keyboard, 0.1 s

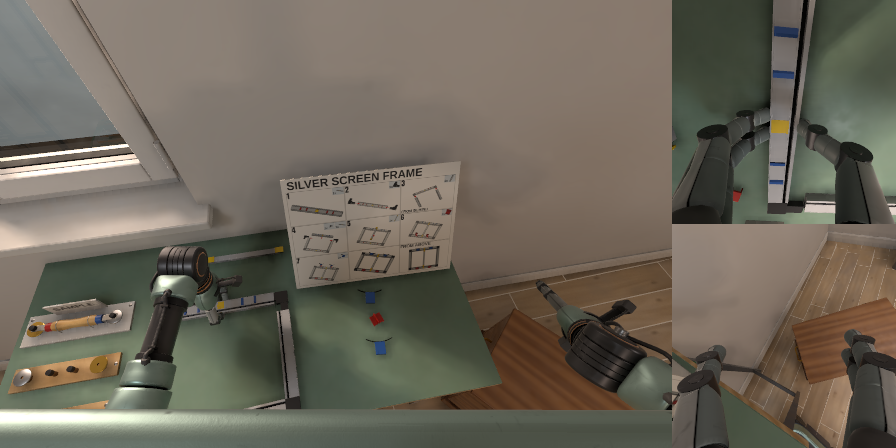R 484 648 213, 46 73 50, 63 13 -77, 126, tips 0 -75 146, 12 74 147, -12 74 147. L -292 783 276, 0 100 0, 20 0 -98, 26, tips 0 22 145, 12 -21 147, -12 -21 146. Base. Head 0 56. Camera 801, 0 83 56, 100 0 0

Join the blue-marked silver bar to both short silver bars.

L> f2 s1 x15
